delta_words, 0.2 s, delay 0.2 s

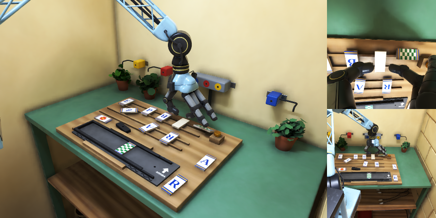R 77 445 832, 7 100 -5, 76 -8 -64, 36, tips 0 -31 158, 30 122 159, 0 28 160, -30 122 159. Camera 1330, 0 45 89, 100 -1 0

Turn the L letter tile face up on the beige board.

R up 19 away 1 tipaway 0 open 28t500483517i500503498m500513512r500504497
